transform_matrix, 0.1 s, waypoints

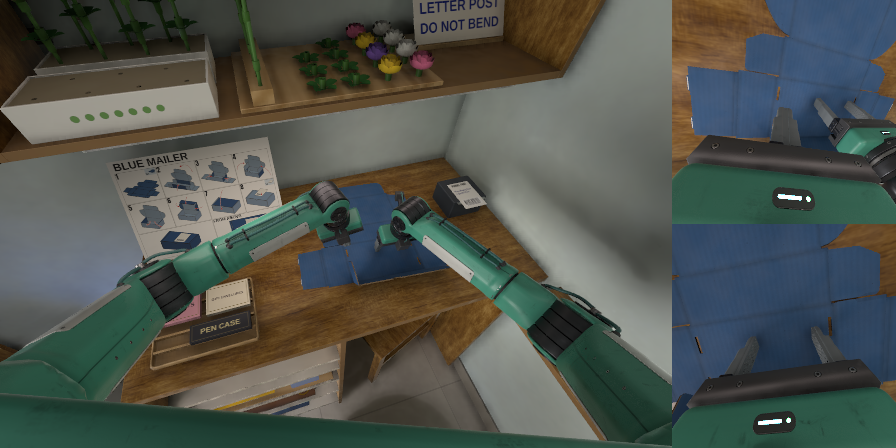R 682 -127 17, 27 8 -96, 29 -96 0, 79. L 635 10 85, 22 -20 -96, 25 -93 25, 0. Base. Camera 131 5 745, 65 4 -76, 7 -100 0
right matrix: 0.920 0.287 0.266 0.682 0.276 -0.958 0.080 -0.127 0.278 0.000 -0.961 0.017; gripper: 0.079
left matrix: 0.941 0.254 0.222 0.635 0.299 -0.934 -0.196 0.010 0.157 0.251 -0.955 0.085; gripper: 0.000
base: 0.000 0.000 0.000

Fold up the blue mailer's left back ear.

right matrix: 0.920 0.303 0.250 0.678 0.292 -0.953 0.081 -0.128 0.263 -0.001 -0.965 0.003
left matrix: 0.918 0.265 0.295 0.676 0.285 -0.958 -0.027 0.076 0.275 0.108 -0.955 0.066
